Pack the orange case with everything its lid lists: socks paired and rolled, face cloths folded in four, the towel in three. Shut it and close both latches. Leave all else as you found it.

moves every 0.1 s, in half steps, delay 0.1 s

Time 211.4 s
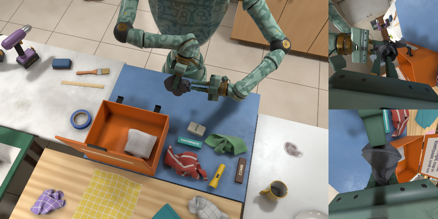C561 R509788438473583451478446419021e453738479 L528781436404513525495581442015e630759473

R500500503500500500497 L541492492e512506516
R500500503500500500497 L543494490e511508517
R500498500 L531496493e505506512
R500498500500500500497
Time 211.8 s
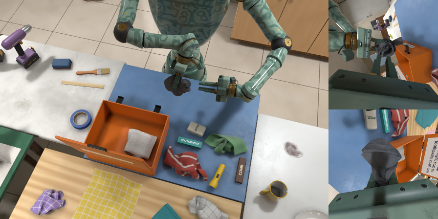C561 R509788438473583451478445419021e453738479 L537779434404513525496581442015e632760477

hold
R499500501500500500497
hold
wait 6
R487496504503500500500 L504500502489504497500
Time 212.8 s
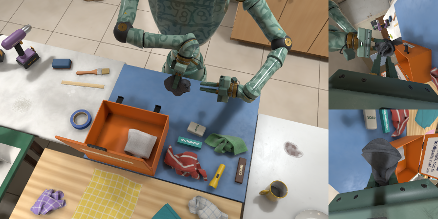C561 R509788438473583451478445419021e453738479 L537779434404512525495581442015e632760478

R473494509506500500500 L510502502476506495503
R466494510506502500500 L510504502471506492500
R466494510506502500500 L510504502471508492500
R467494509506500500500 L513502502471508492500
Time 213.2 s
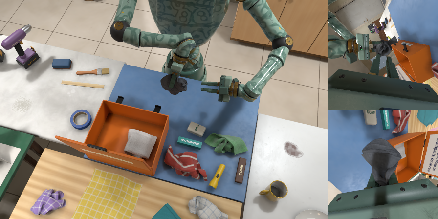C561 R504787439472584454478448418021e448737480 L539780434406520526496572431018e634759477

R468494510507500499500 L513504502473506492500
R468494510507502499497 L511504500473506492500
R466494510507502502500 L511504500471508492503
R467494509507502502497 L513504502471508492500
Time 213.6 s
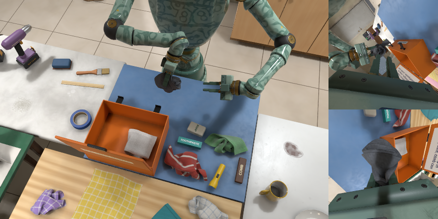C561 R496786441473587458477452415021e441735482 L542781434409531526496556417018e635757477

R468494510507502499500 L513502502473508492500
R467494509507500499497 L511504503473510492500
R466494507507500502500e473500512 L511504500473512492500
R466494507507502502497 L511504500476512492500
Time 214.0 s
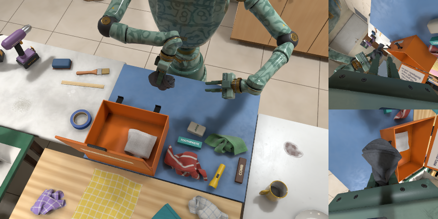C561 R489785443472589463476456413021e435734484 L544782434413542524492537407021e637754478

R469494507506502500500 L513504502476514492504
R467494506506500500497 L513504502475514491500
R466494507507500499500 L511506503475514491500
R467494509507502499497 L513506502475514491500
